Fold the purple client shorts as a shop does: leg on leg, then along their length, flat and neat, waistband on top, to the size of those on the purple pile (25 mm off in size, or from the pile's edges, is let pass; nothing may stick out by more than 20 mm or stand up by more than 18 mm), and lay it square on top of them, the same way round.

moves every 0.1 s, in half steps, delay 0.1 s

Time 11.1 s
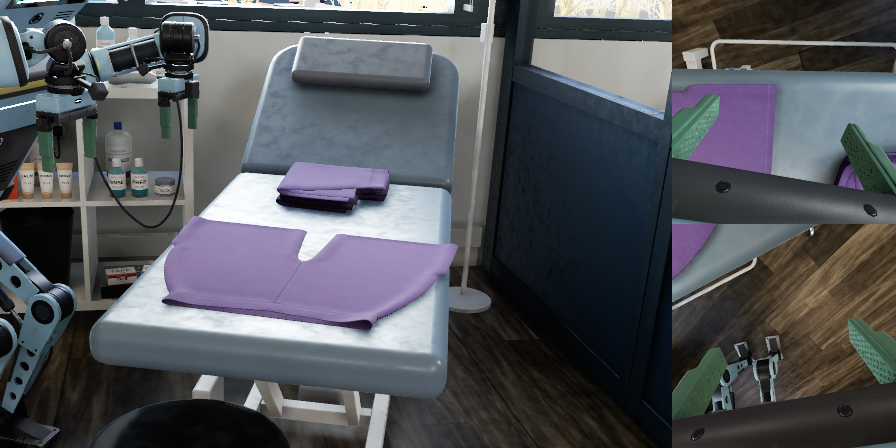C519 R384604617501600500466500406110e313567592 L414613729500600499534501594110e405570805

hold
L507494510
L517484525500498500500
L528476538500494500500
L533472548500494500500
L537468554500494500500
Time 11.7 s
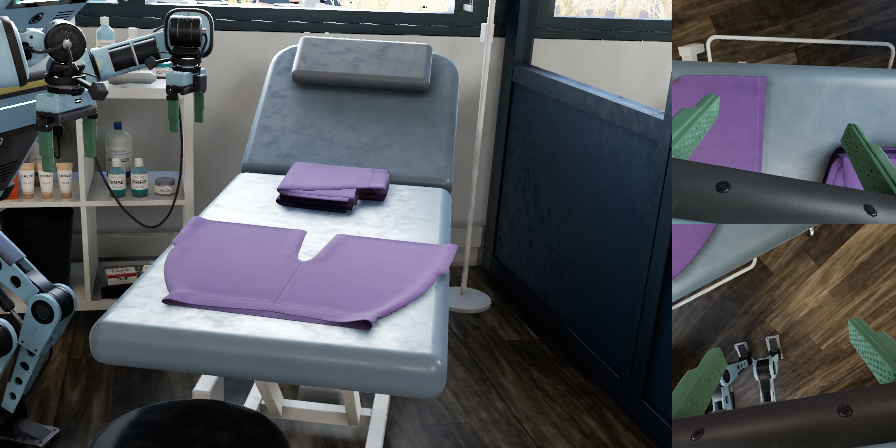C519 R384604617501600500466501406110e313567592 L418609735500600499532501595110e403570809

L543464558500494500500
L547460565502494500500e482490535
L548458569502492500500e482488531
L550456571500492500500e485488525
L552456573500492500500
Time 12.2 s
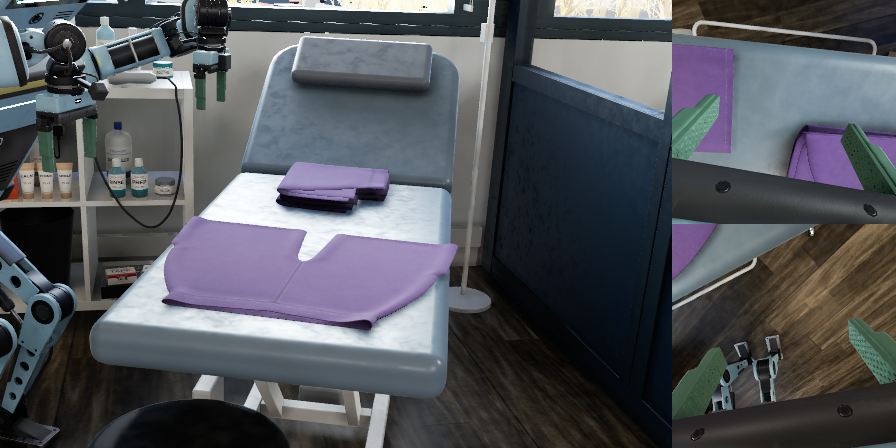C519 R384604617501600500466501406110e313567592 L430599753500600499526501597110e399568818

L552456573502492500500
L550456571502492500500
L548458567502492498500
L547460565502492498500e492482502
L543464560500494500500e490472497
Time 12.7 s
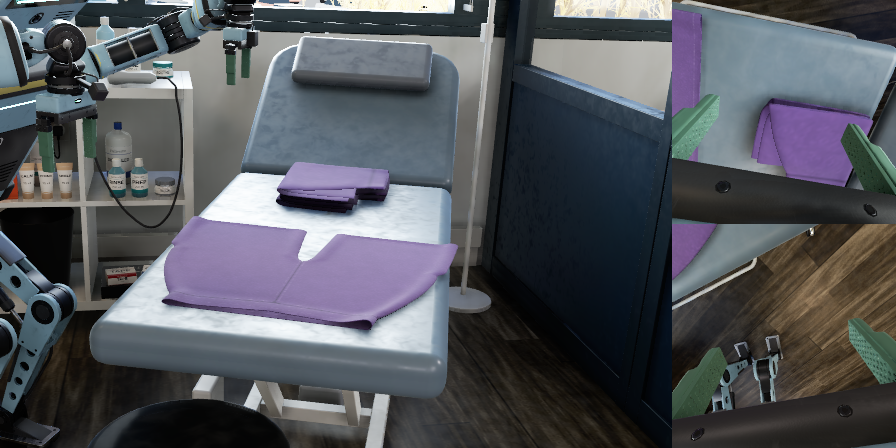C519 R384604617501600500466501406110e313567592 L444587772500600500518500598110e396566822

L539466556500494500500e488468495
L533470548e490470491
L530474540502496498500e495474488
L521482527e497484490
Le498492496
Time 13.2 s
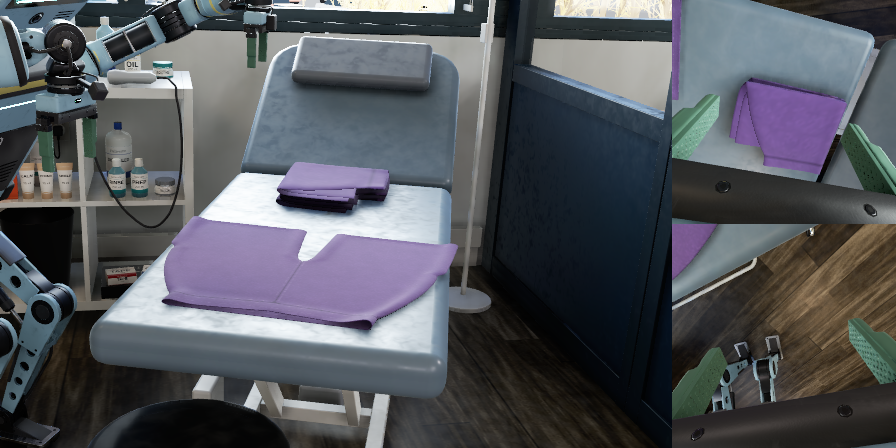C519 R384604617501600500466501406110e313567592 L454578786500600500514500599110e394559820

hold
hold
hold
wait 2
B505497502
B514493504
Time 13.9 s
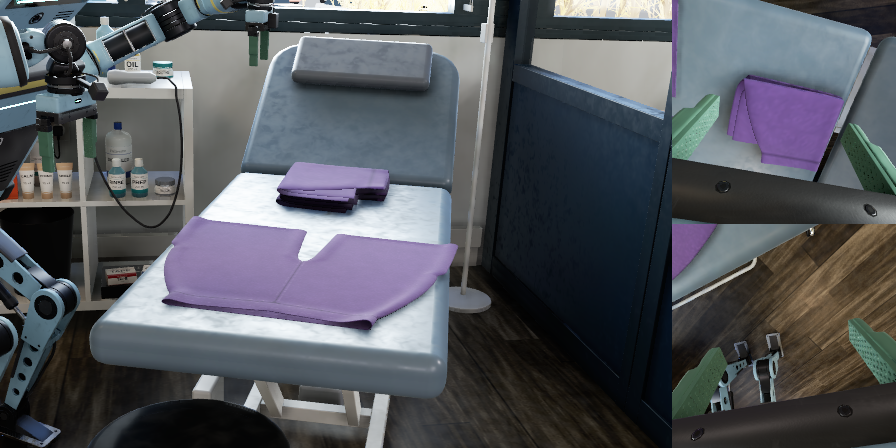C519 R384604617501600500466500406110e313567592 L454578786500600500514500599110e394558820

B523488507
B532484510
B540480513
B546477515
B551475517
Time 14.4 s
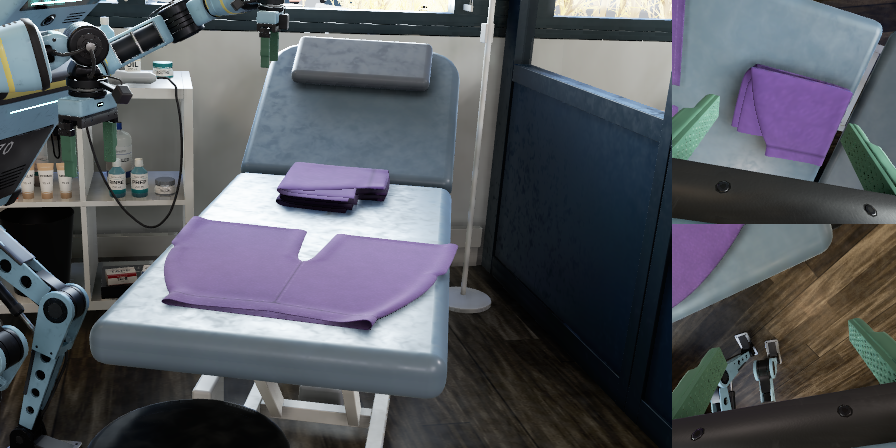C519 R398604609501600500469500405110e328567582 L463578780500600500511500599110e402558812

B556473518
B559471519
B561470519
B560470519
B559471519
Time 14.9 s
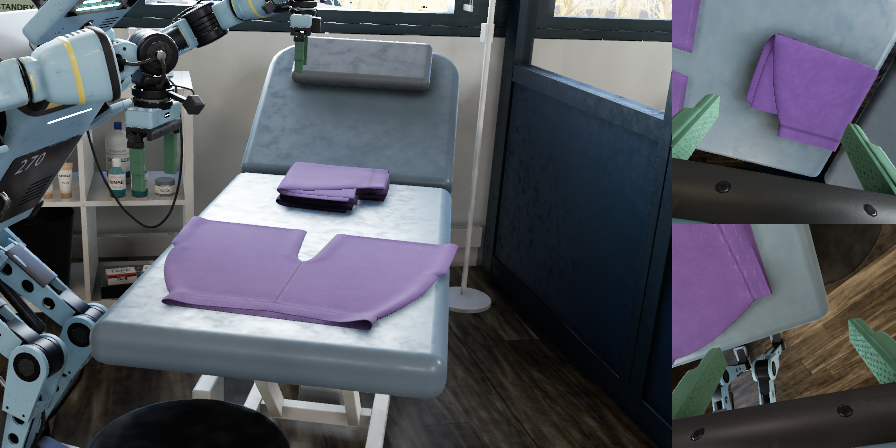C519 R431604593500600500476500403110e363567561 L484578768500600500504500600110e420558796

B556472518
B552474517
B547477515
B540480513
B533484511
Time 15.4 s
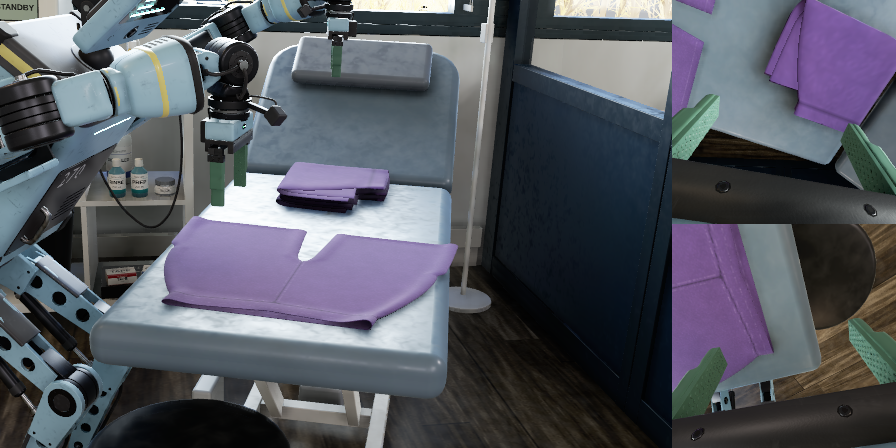C519 R464605579500600501482501402110e398567543 L505578757500600500497500600110e440558781

B524488508
B515492505
B506497502
hold
hold
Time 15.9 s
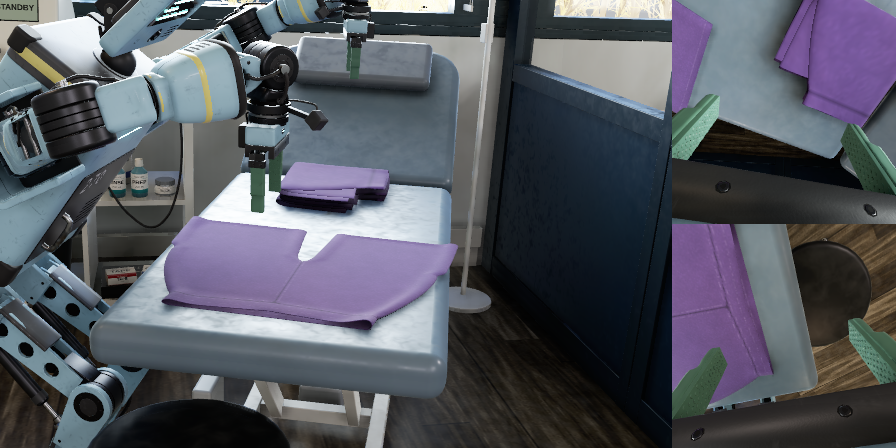C519 R477605574500600501485501401110e412567536 L513578754500600500494500600110e447558775

hold
hold
R502506502500494500495 L498510492500508500500
R500512506500488500492 L497520486500514500500
R500516508500484500500 L495528482500518500500
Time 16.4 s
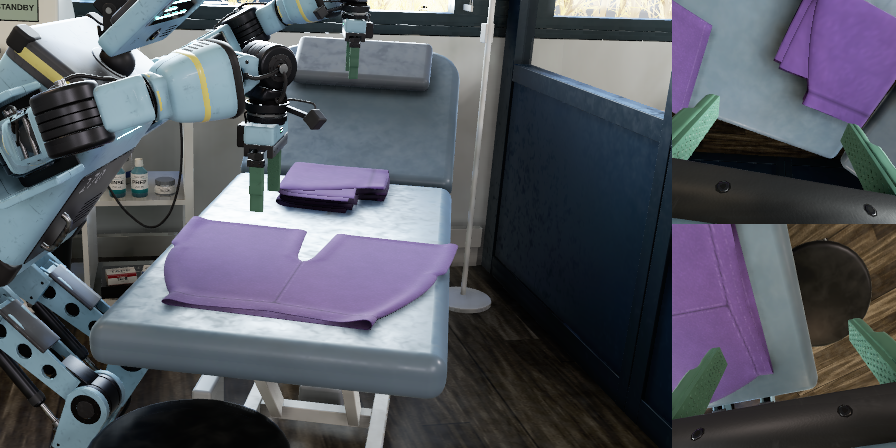C519 R476605575501600500487501401106e412567537 L512579754500600500497500600110e447558776

R502518508500482500500 L495530480500522500500
R501520510500480500500 L493530478500524500500
R501522510500478500496 L493534474498526502500
R501524510500476500500 L493538474498528502500
R501526512500476500497 L494540472500528500500
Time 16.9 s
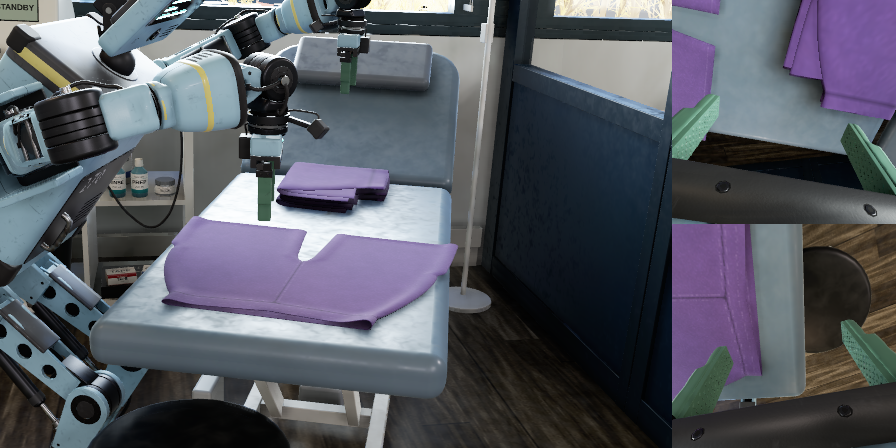C519 R477610578500600500504500400098e413569536 L511587748500600500518500598110e447562779

R501528514500474500500 L492542469500530500500
R501528514500472500500 L492544467500532500500e500512506
R501528512500472500500 L492546467500534500500
R501530512500472500496 L492546466498536500500
R501532514500470500500e506506502 L492550464498536502500
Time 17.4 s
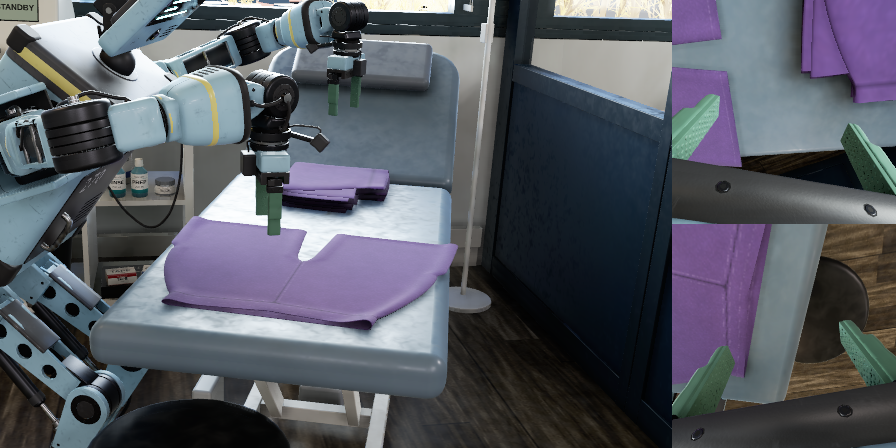C519 R477618581500600500529500404095e415573537 L509599739500600501546499589110e448567780

R501532516500468500500 L492552464500536502500
R503530516500468500500 L490552463500538500500
R501532514500468500495 L490550461498538500500
R501534514500470500500 L492550464498536500500
R501532514500470500500 L490552463500538500500e510514493
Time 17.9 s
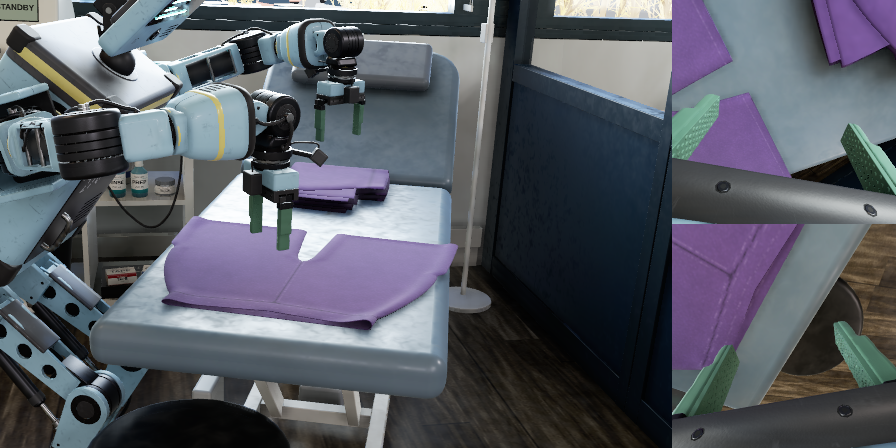C519 R478626585500600500556500417086e417576537 L506613729500600500574500567110e450572780

R501532514500468500500 L490552463500538500500e511510491
R501532516500468500496 L490550463500538500500
R501532514500470500500 L492550464500536500500
R503530514500470500500 L492548464500534500500
R503530514500472500500 L492546466498534500500
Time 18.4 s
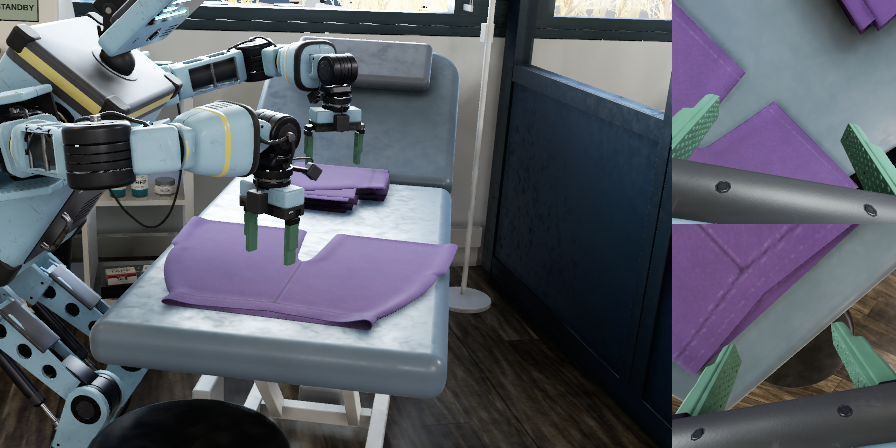C519 R478635589500600500578500437082e420580539 L504627719500600500593500537110e454577777

R501528512500472500495e510508507 L492544467498534500500
R499526512500474500500e506504504 L492542469500532500500
R501524512500476500500 L492540471500530500500
R501524510500476500500 L494538472500528500500
R501524510500478500496 L493538474500526502500
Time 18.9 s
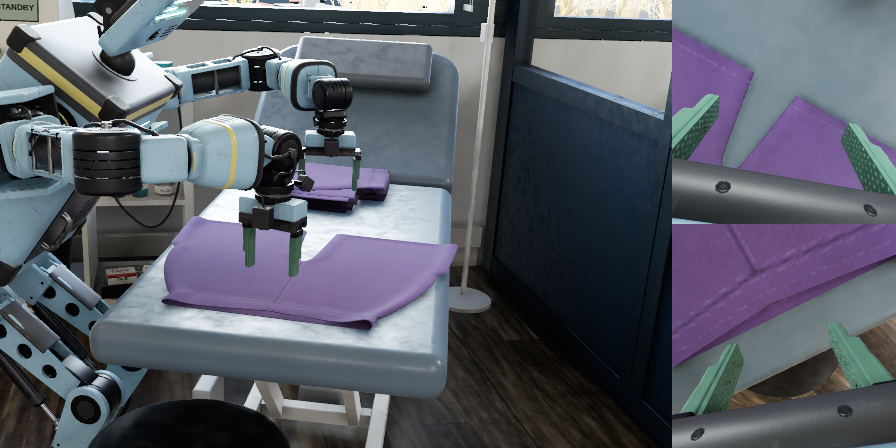C519 R479643593500600500591500459077e422583540 L502639710500600500600500507110e457582773

R501522510500480500500 L495532476500524500500
R501520510500482500497 L495528480500520500500
R502516508500484500500 L495526482500518500500e507502488
R500514506500486500500 L497524484500516500500e507502488
L499514490500510500500
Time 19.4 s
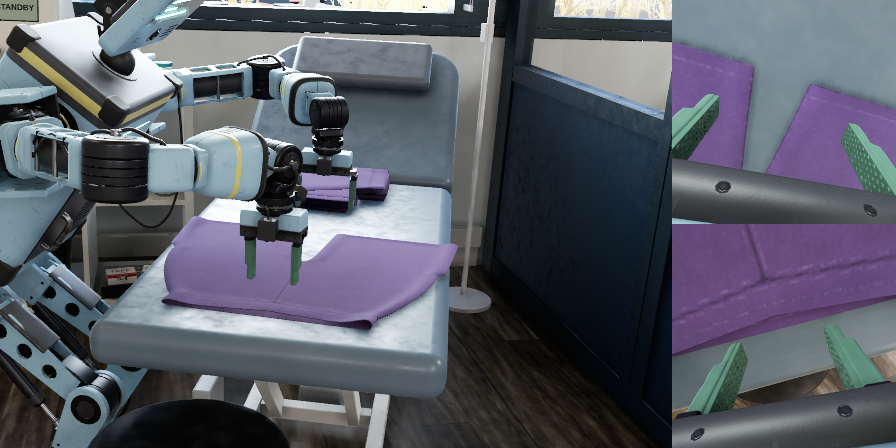C519 R479648595500600500597500477070e424585542 L500648704500600500599500485110e460585769

R500504500500498500500
hold
hold
hold
hold
R498510500 L498510498
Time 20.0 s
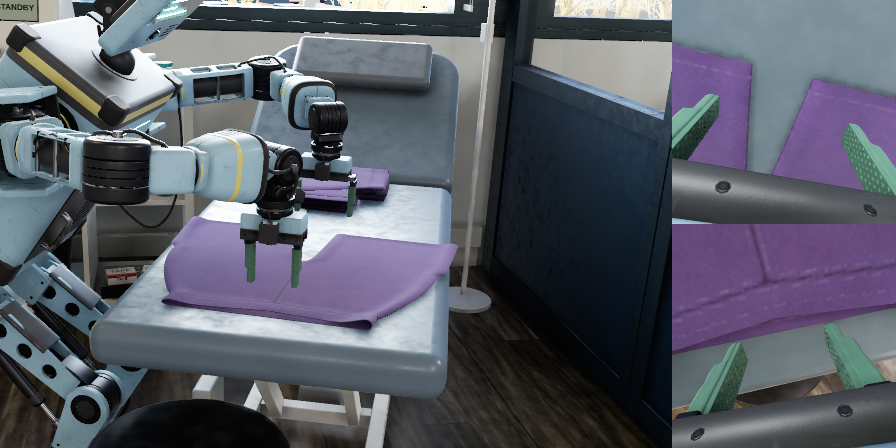C519 R479650595500600500598500481070e425586542 L500649703500600500598500481110e461586768

R498520498 L496520496
R496530496 L496530494
R496534494 L496534494
R496536496 L496536496
R498534496 L496534494
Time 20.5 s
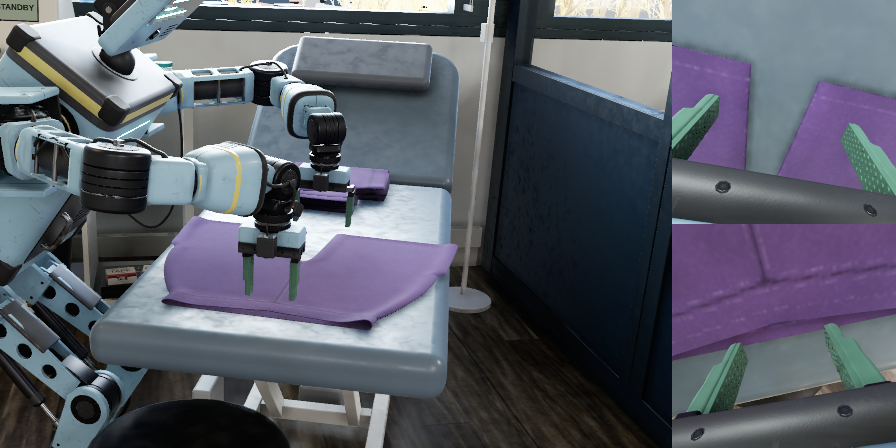C519 R478656595500600500598500480070e424589541 L499656701500600500598500481110e462588767

R496530496 L496530496
R496522496 L496524496
R498514498 L498514498
Re500496500
hold
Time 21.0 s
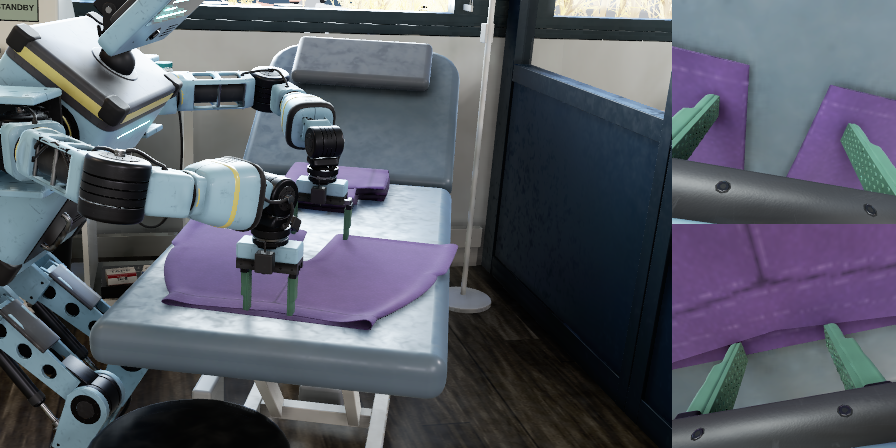C519 R478663594500600500598500480070e424592541 L499662700500600501598500481110e462592766

L500500500
hold
hold
R500502500 L500502500
R500504500 L500504500
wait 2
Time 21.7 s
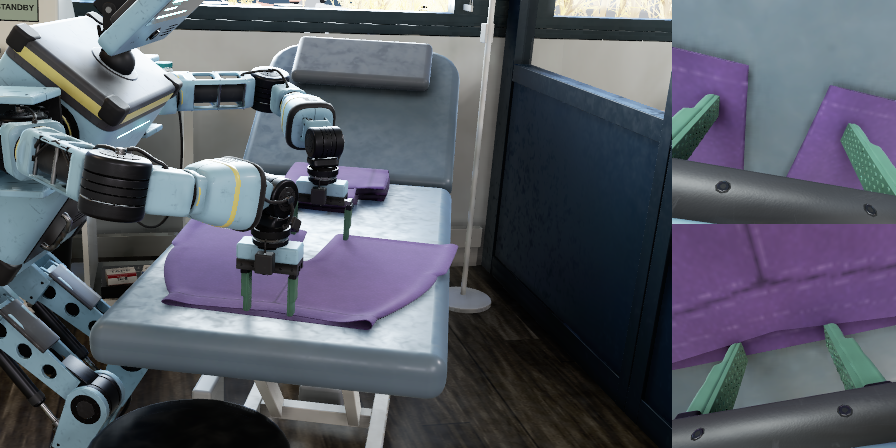C519 R478663594500600500598500480070e424592541 L499663700500600500598500481110e462592766

hold
R500502500 L500502500
R500504500 L500504500
R500504500 L500504500
hold
hold
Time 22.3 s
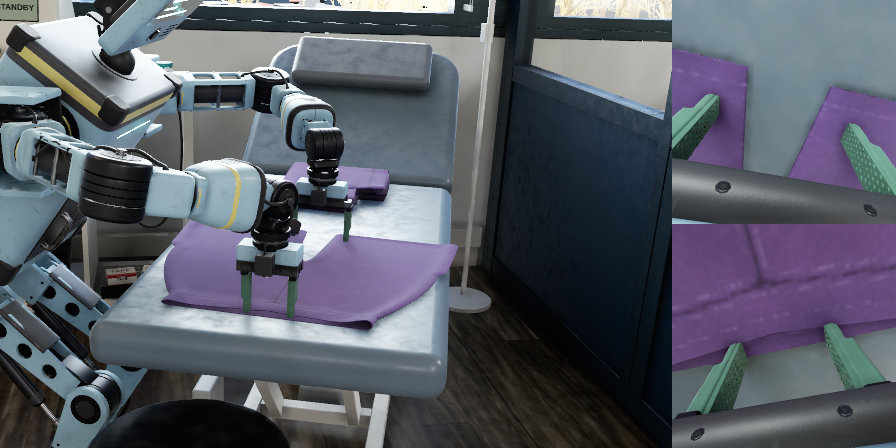C519 R478664594500600500598500480070e424592541 L499664700500600500598500481110e462593766

R500502500 L500502500
R500504500 L500504500
R500504500 L500504500
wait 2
R500504500 L500506500
R500506500
L500506500
hold
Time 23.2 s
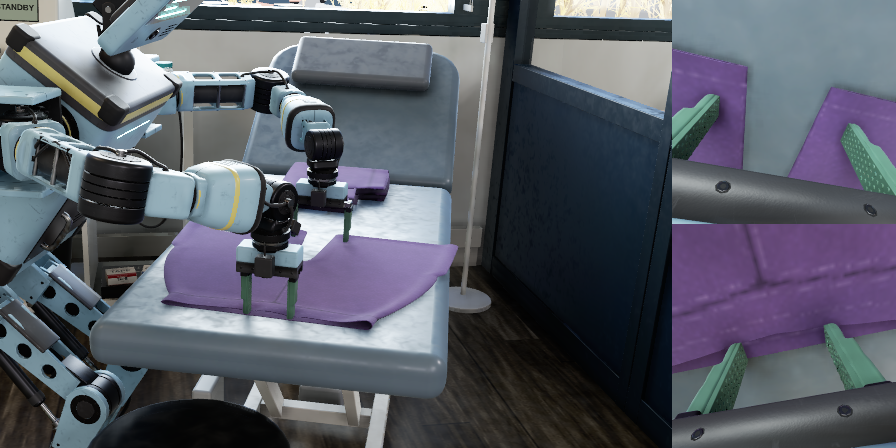C519 R478664594500600500598500480070e424592541 L499664700501600500598500481110e462593766

hold
L500510500
L500512500
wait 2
R500506500500500500495 L500510500500502502490
R500506500500500500490 L500508500500502502490
L498508502500500502490
L498508502500500502491
hold
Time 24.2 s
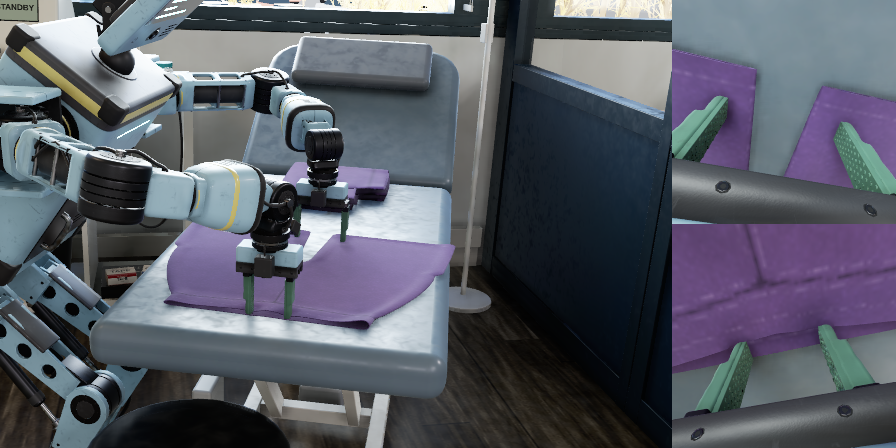C519 R478664594501600500598499480061e424592541 L499664700501600500598499481096e462593766

hold
R500506500500500502494 L500508500500500502493
hold
hold
L498508502
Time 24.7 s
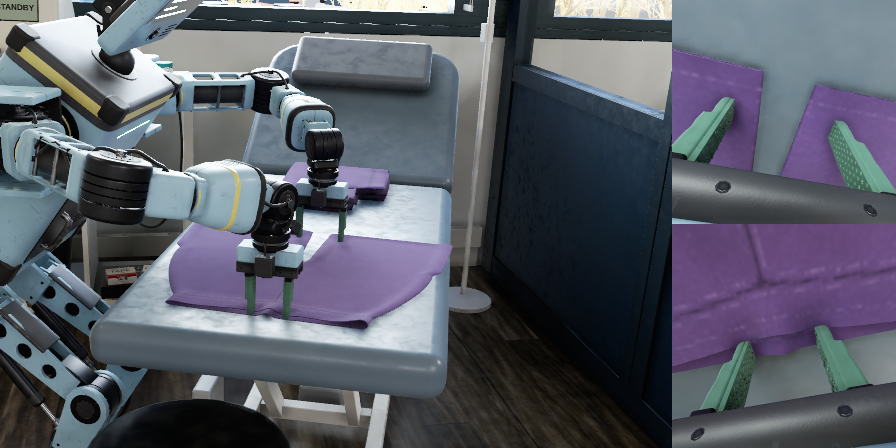C519 R478664594500600500598500480055e424593541 L499664700500600500598500480085e462593766

R500506498500500500494 L498508502502500500490
L498508502502498500490
L500508500500500502503
L500508500500500502500
hold
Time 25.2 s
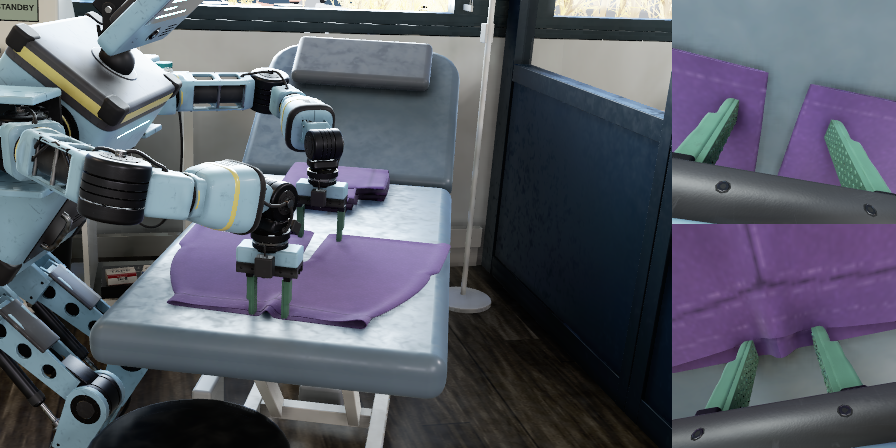C519 R478664594500600500598500480049e424593541 L499664700500600500598500481078e462593766

R500506500498500500495 L500508502500500502490
L500508502500500502490
hold
R500506498500500502500
R500506498500500502494 L498508500502500500491
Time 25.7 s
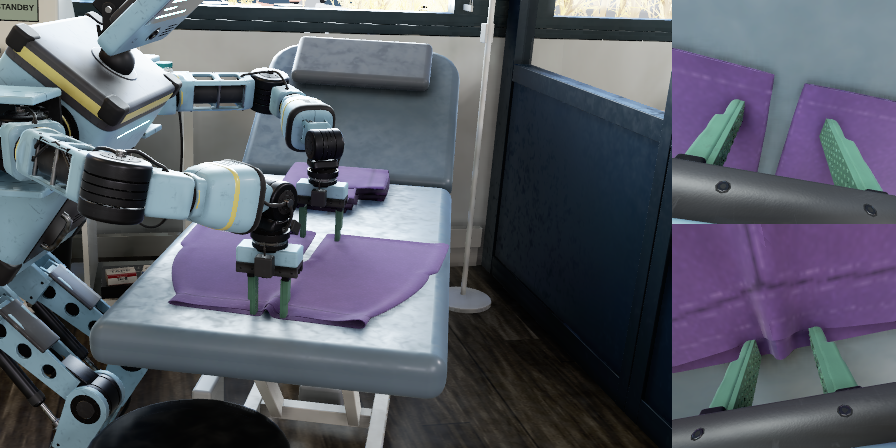C519 R478664594501600500598499480045e424592541 L499664700500600499598500481069e462593766

Le502496496
hold
L500508502500500502500
hold
R500506500500500500495 L500508502500500502492
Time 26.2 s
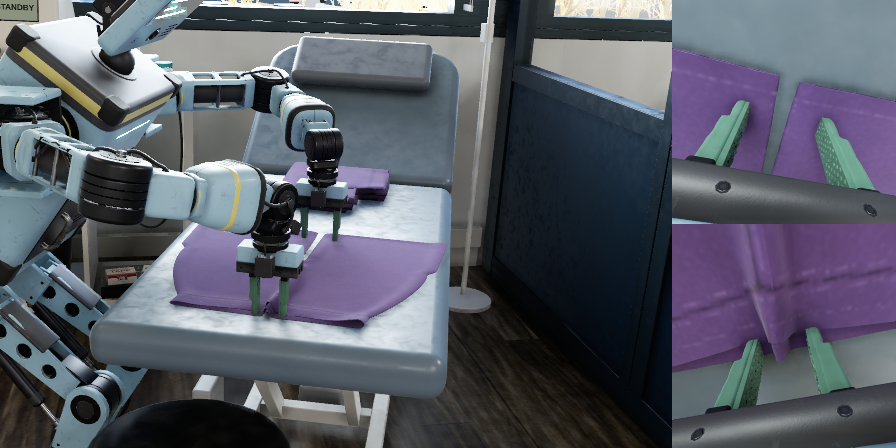C519 R478664594500600500598500480039e424593541 L499664700500600500598500481060e462593766

hold
hold
hold
R500506498500500502494 L498508502502500500492
hold
hold
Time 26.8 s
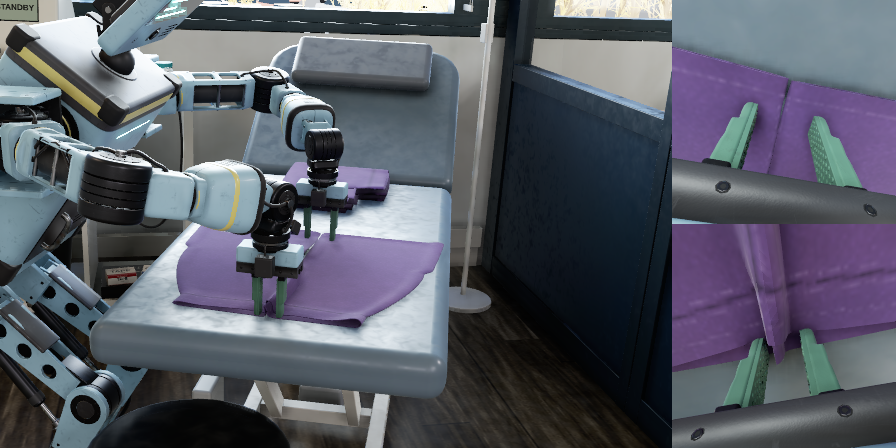C519 R478664594500600500598500481029e424593541 L499664700501600500598499481045e462593766

R500506500498500500500
R500506500498500500495 L500508502500500502492
hold
hold
hold
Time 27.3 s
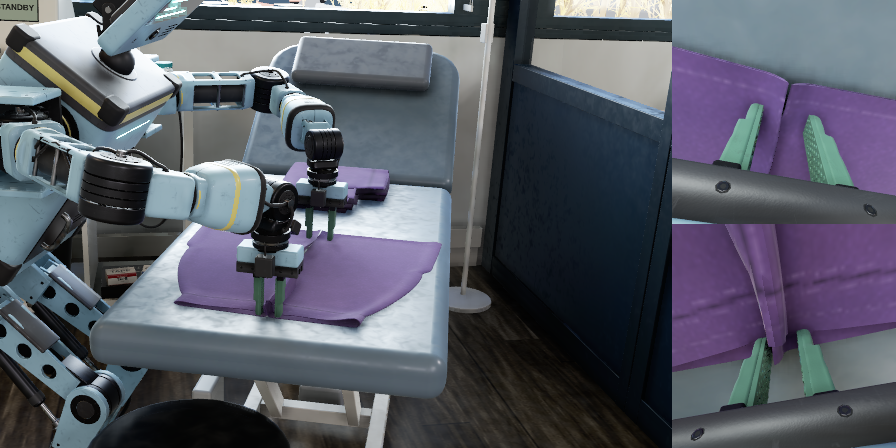C519 R478664594500600500598500481025e424593541 L499664700500600500598500481038e462593766

R500506498500500500494 L500508502502500500490
L500508502502500500490
L500508502500500502503
hold
R498506498500500502495 L500508502500500500490
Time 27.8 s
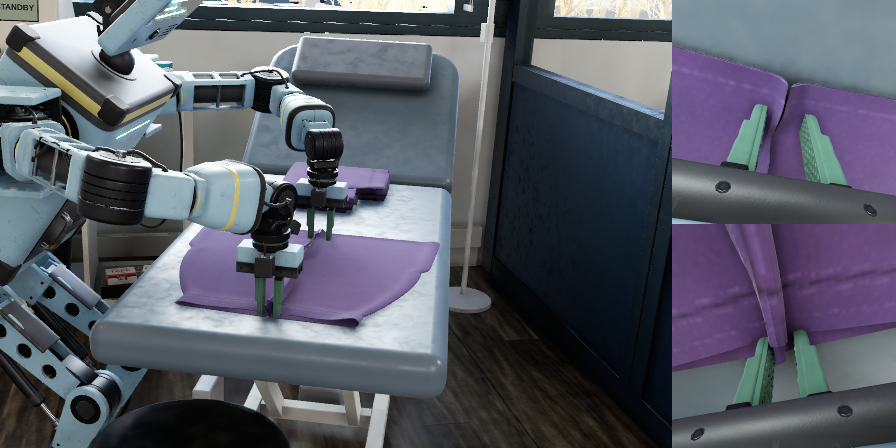C519 R478664594501600500598499481019e424593541 L499664700500600500598500481031e462593766

L500508502502500500490
R500506498
hold
R500506498498500500495 L500508502500500500492
hold
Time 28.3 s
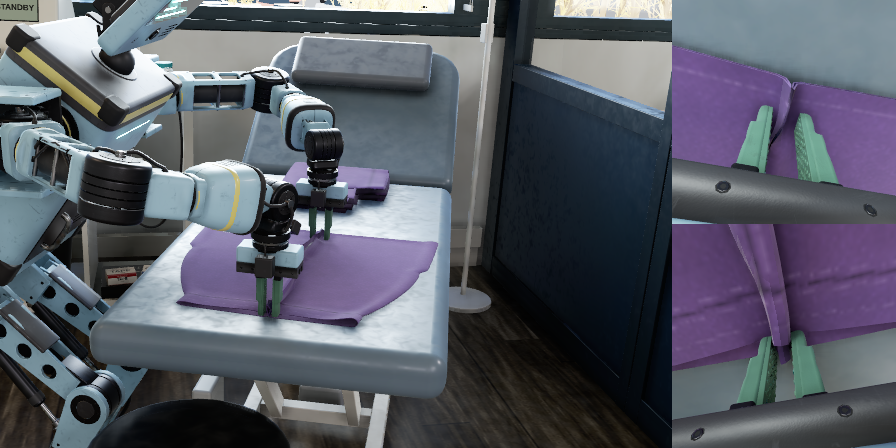C519 R478664594500600501598500481011e424593541 L499664700500600500598500480020e462593766

hold
hold
R500506498500500502496 L500508502502500502493
hold
R500506498498500500500
hold
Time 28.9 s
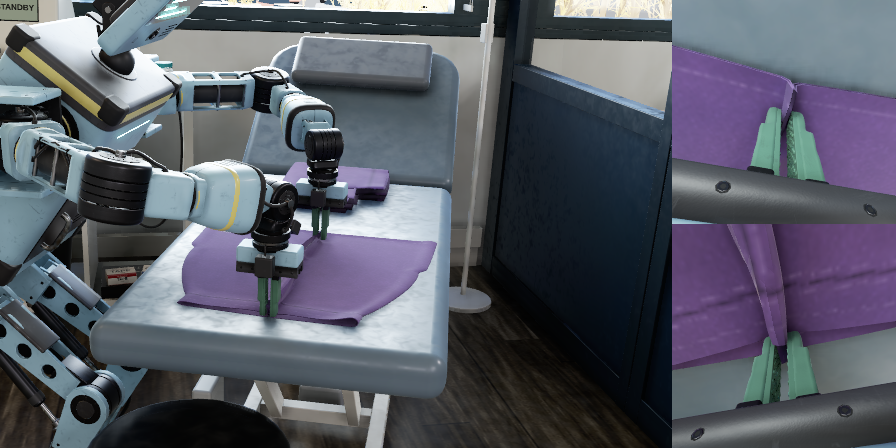C519 R478664594500600501598500481008e424593541 L499664700500600500598500480008e462593766

hold
L500508500
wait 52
R500492498 L500492500
R500476498 L500476500
R500464500 L502464498500498500495
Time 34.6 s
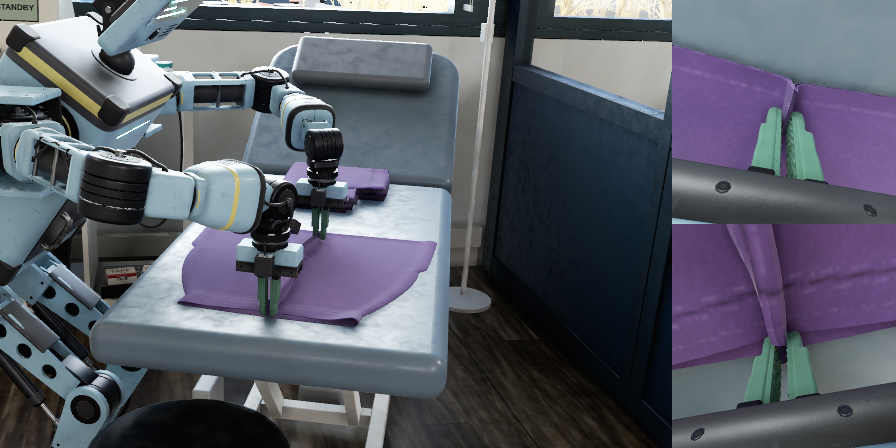C519 R478663594500600500598500481006e424592541 L498663700500600500598500480006e462592766

R500458500e496474498 L500458500
R500454500 L498454500
R498450500 L500450500
R498448498 L500448500e496470504
R498446500 L498446500
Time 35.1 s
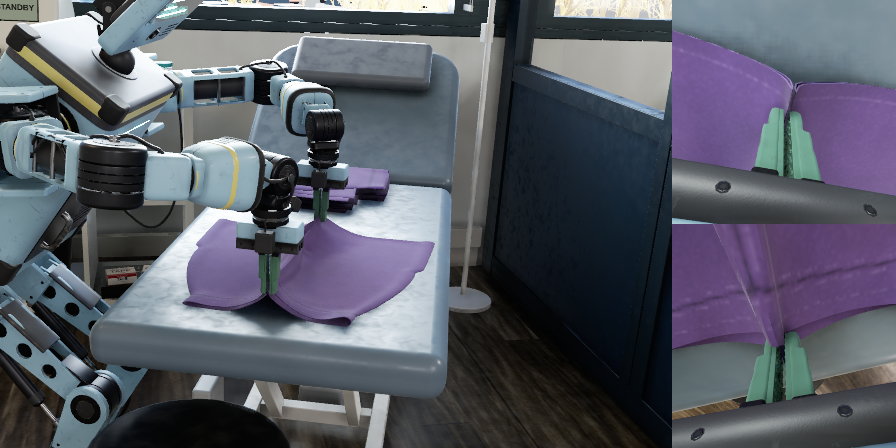C519 R477652594500600500598500481005e423587540 L498652700500600500598500481003e462587767

R498446500 L496446500
R496446500 L496446502
R494448502 L494446502
R490450501e494474500 L490450501e498488504
R490454501e492474500 L490454501e494476504
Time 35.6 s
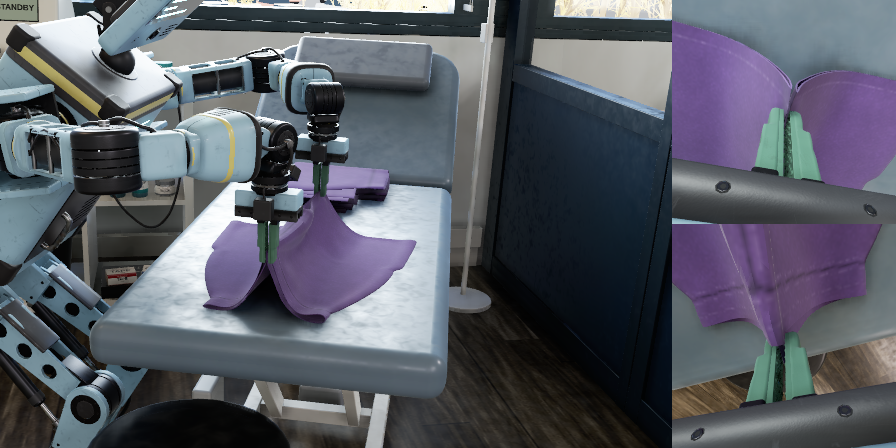C519 R476637594500600500598500481005e422581540 L497637700500600500598500481003e460580768

R490458501 L492460504
R492464502 L492464502
R492470502 L492470502
R496482502 L496482502
hold
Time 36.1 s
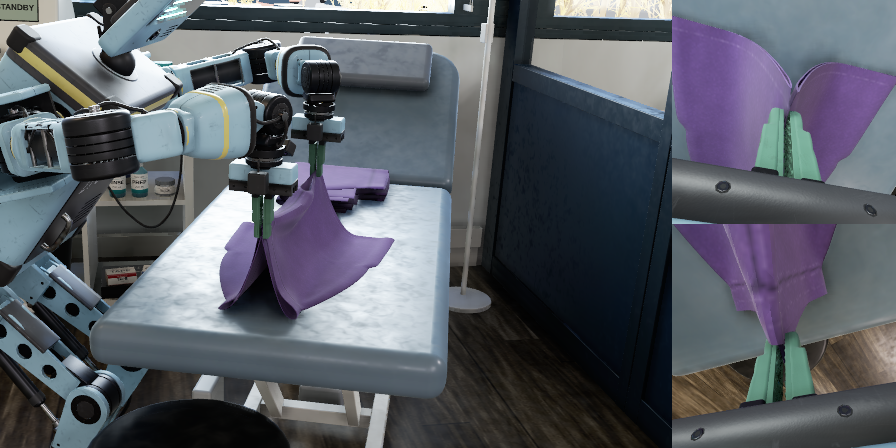C519 R474627594500600500598500481005e420576540 L495627701500600500598500481003e459576769

hold
hold
hold
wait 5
R498484500 L498484502
R494468500 L496468502
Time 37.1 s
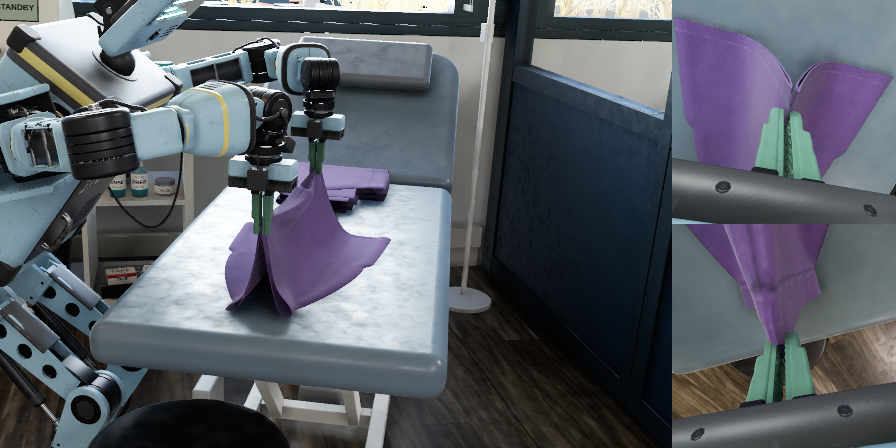C519 R474626595500600500598500481005e420576540 L495626701500600500598500481003e459575769

R492460502 L492460502
R490460501 L490460501
R488458501 L488458503e492476502
R486456501 L486454503
R482454503e490474501 L482454503
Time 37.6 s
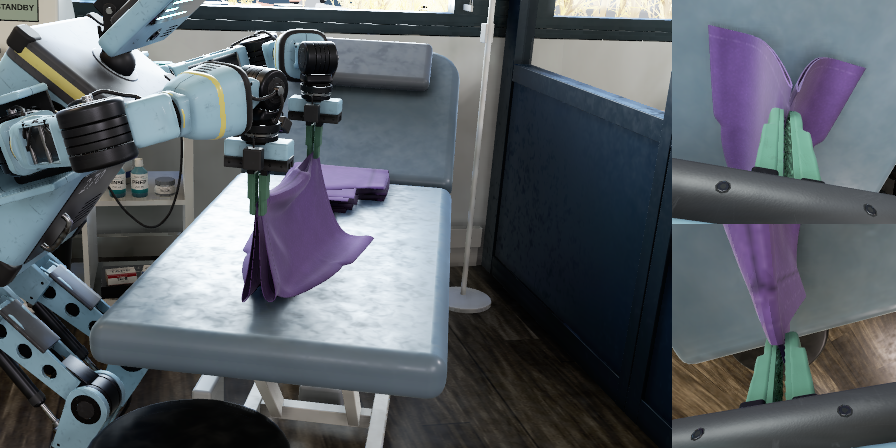C519 R471616595500600500598500481005e419572540 L492616701500600500598500481003e457571769

R480454505 L480454505
R476454505 L476454505
R472456504 L474456505
R466456506 L466456506
R458454508 L460456508
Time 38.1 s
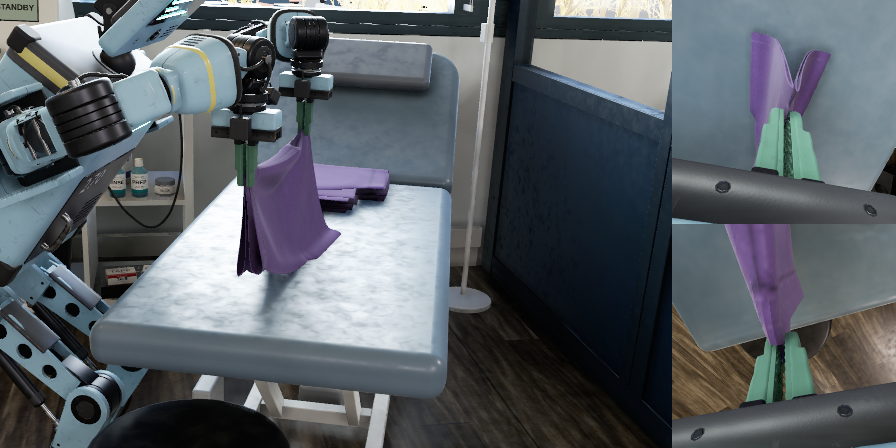C519 R465604596500600500598500481005e416566540 L486603702500600500598500481003e455566770

R451456509 L451456509e479478517
R445460509 L445460511e475474519
R443468511 L441466513
R441476511e474482493 L441474511
R441484511 L441484511
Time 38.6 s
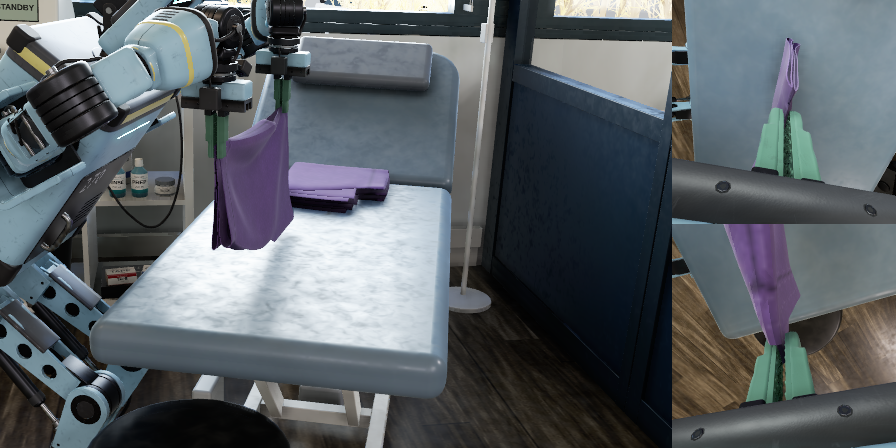C519 R452593599501600500598499481005e411561538 L473592705500600500598500481003e449560775

R441490511 L441490511
R439494513e488504491 L441492513
R439494513e491508489 L439494513
R441496511e492506494 L439496511e491508516
R441496511e496508494 L441498511e495512514
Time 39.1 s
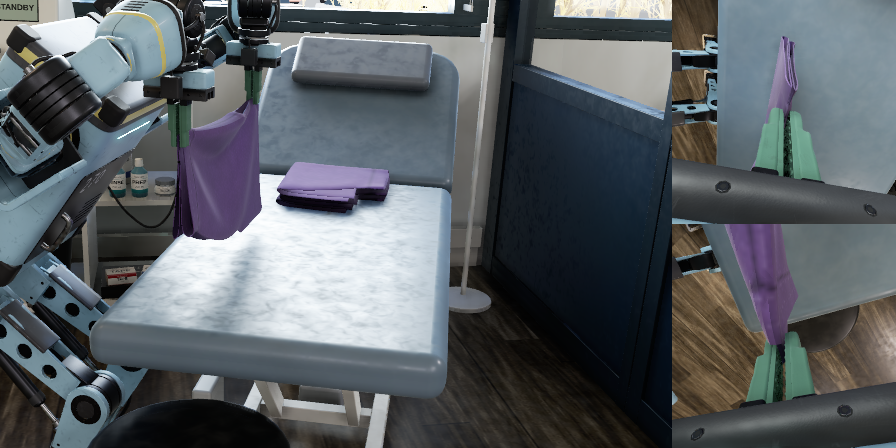C519 R435590602501600500598499481005e406560536 L456590708500600500598500481003e444559780

R445498509 L445500511e493508512
R449502509 L449500509e495508510
R451504509e494502496 L451502509e495508510
R454506507e504508500 L455506510
R460510508 L460510508e495506510
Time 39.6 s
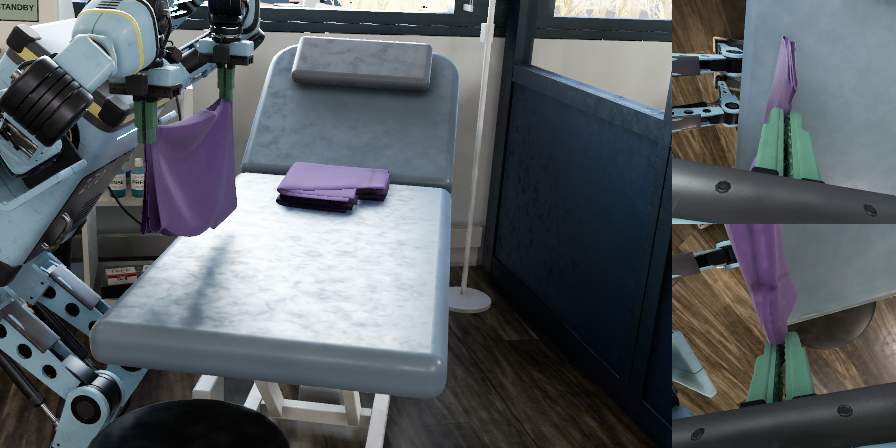C519 R421590605501600500598499481005e403561535 L441590711500600500598500481003e442561783

R462512508 L462510506e502510506
R466510506e500504498 L466512506e502510506
R470508504e510510501 L470510506
R484506503e510508501 L482506505
hold
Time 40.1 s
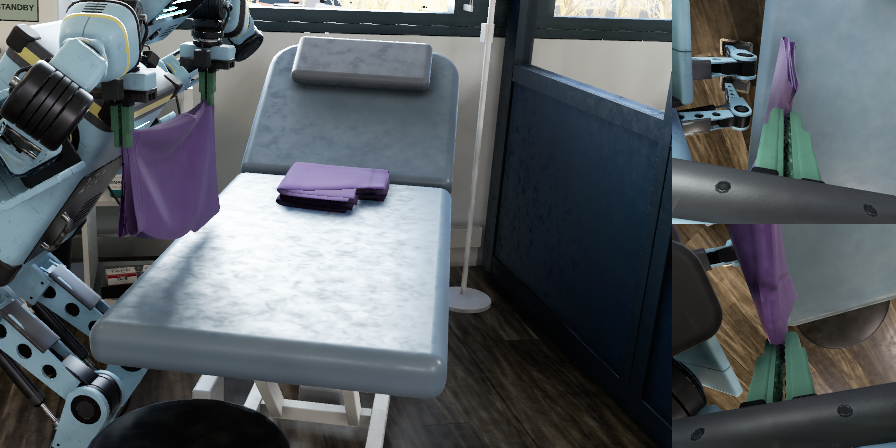C519 R410593607501600500598499481005e404562534 L431593713500600500598500481003e441563785

R500500500
hold
hold
hold
hold
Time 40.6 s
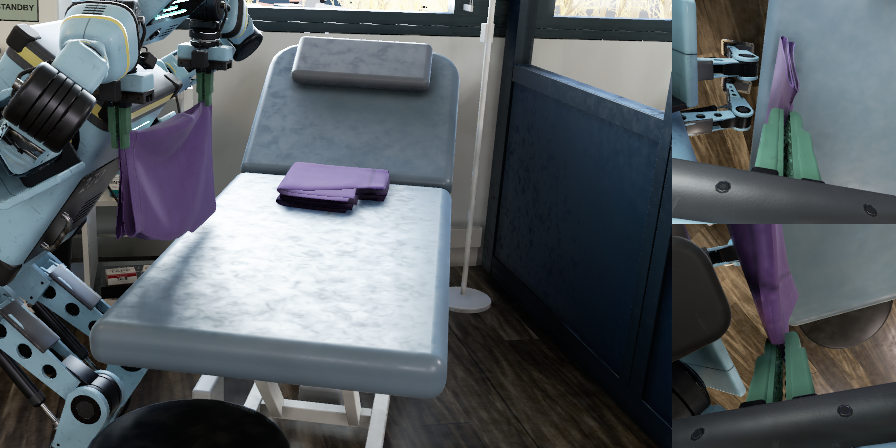C519 R410593607500600500598500481005e405563534 L431593713500600500598500481003e441563786

hold
hold
hold
hold
hold
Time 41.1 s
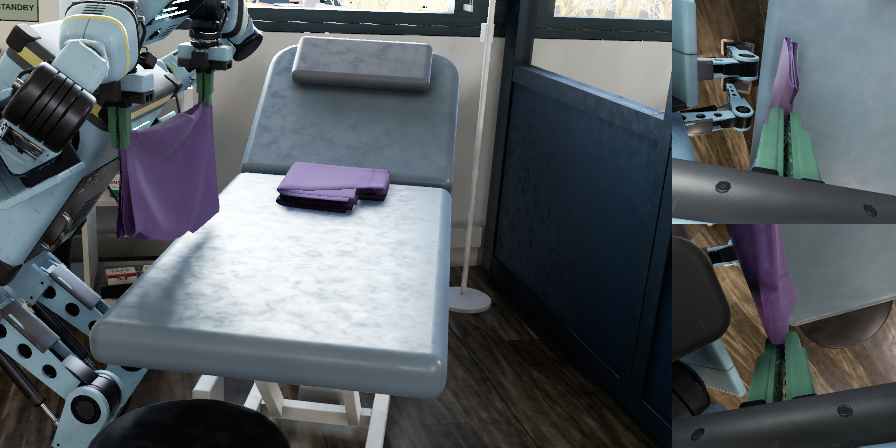C519 R410593607500600500598500481005e405563534 L431593713500600500598500481003e441563786

hold
hold
hold
hold
hold
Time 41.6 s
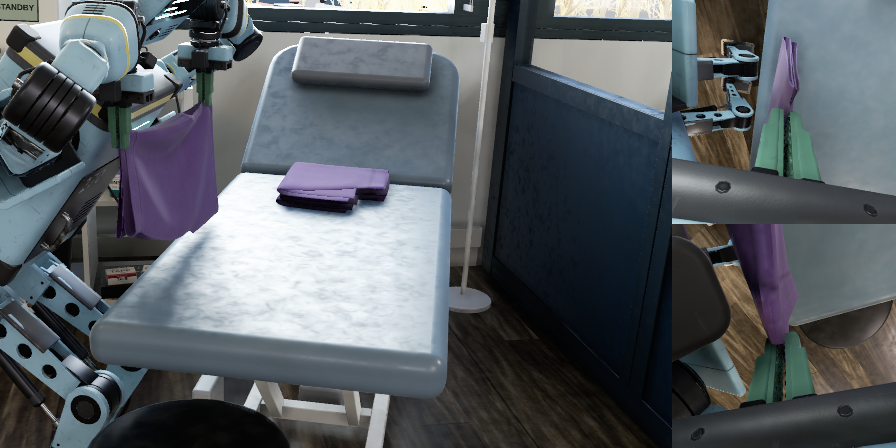C519 R410593607500600500598500481005e405563534 L431593713500600500598500481003e441563786

hold
hold
hold
hold
hold
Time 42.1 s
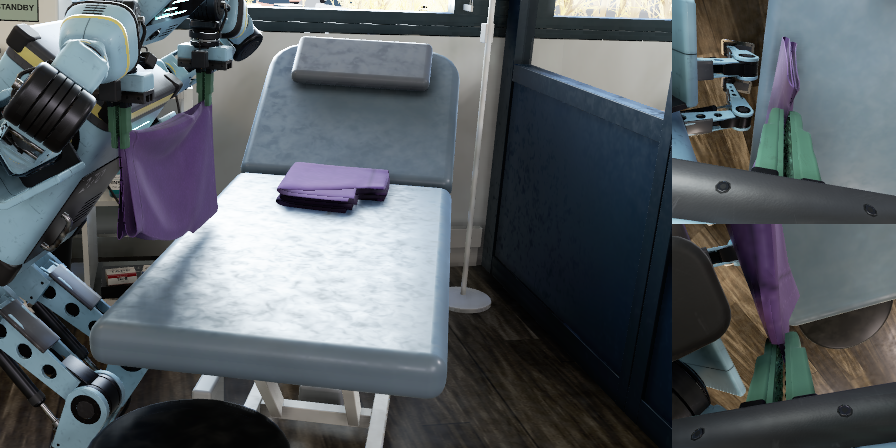C519 R410593607500600500598500481005e405563534 L431593713500600500598500481003e441563786

hold
hold
hold
hold
hold
